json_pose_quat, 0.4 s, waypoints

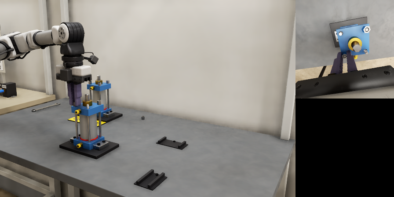R 516 -175 168, 0 0 -100, 7 -100 0, 12. Base. Camera -179 -897 430, 82 52 -25, 53 -85 0
{"arm": {"position": [0.516, -0.175, 0.168], "rotation": [0.001, -0.999, -0.034, 0.000], "gripper": 0.012}, "base": [0.000, 0.000, 0.000]}

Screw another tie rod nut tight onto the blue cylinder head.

{"arm": {"rotation": [0.001, -0.967, 0.255, 0.000], "gripper": 0.000}}
